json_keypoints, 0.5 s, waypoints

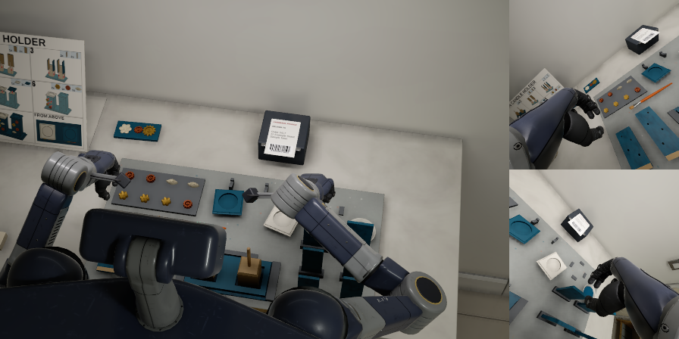R 504 -176 186, -3 -22 -98, 100 0 -3, 22, tips 15 28 124, 24 65 125, 6 65 125, -10 40 66, -21 39 60. L 460 271 226, 0 -1 -100, -100 0 0, 22, tips 15 -28 125, 23 -65 125, 6 -65 125, -10 -40 67, -21 -39 60. Base. Camera -419 -241 1621, 57 12 -81, 18 -98 -2
{"right": {"points": [507.7, -149.8, 303.3, 483.4, -175.8, 186.8, 525.6, -176.0, 185.7], "thumb": [15.0, 28.1, 124.1], "index": [24.0, 65.4, 125.2], "middle": [5.9, 65.2, 125.4], "ring": [-10.0, 40.1, 66.2], "little": [-21.5, 39.1, 60.0]}, "left": {"points": [460.7, 272.2, 345.7, 439.4, 271.3, 225.8, 481.2, 271.5, 225.6], "thumb": [14.8, -28.3, 124.6], "index": [23.4, -65.2, 125.1], "middle": [5.8, -65.1, 125.3], "ring": [-9.9, -40.0, 66.5], "little": [-21.4, -39.1, 60.0]}, "base": [0.0, 0.0, 0.000]}

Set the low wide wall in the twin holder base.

{"right": {"points": [508.1, -118.7, 265.0, 486.6, -169.6, 156.4, 528.9, -169.5, 156.2], "thumb": [14.6, 28.5, 124.6], "index": [24.2, 64.9, 125.1], "middle": [5.9, 65.4, 125.4], "ring": [-10.0, 40.2, 66.3], "little": [-21.2, 39.1, 60.0]}, "left": {"points": [460.6, 273.1, 345.2, 439.2, 272.1, 225.3, 481.1, 272.3, 225.2], "thumb": [14.6, -28.0, 124.6], "middle": [5.8, -65.2, 125.4], "ring": [-9.9, -40.1, 66.6], "little": [-21.2, -39.1, 60.1]}, "base": [-0.2, -0.1, 0.000]}
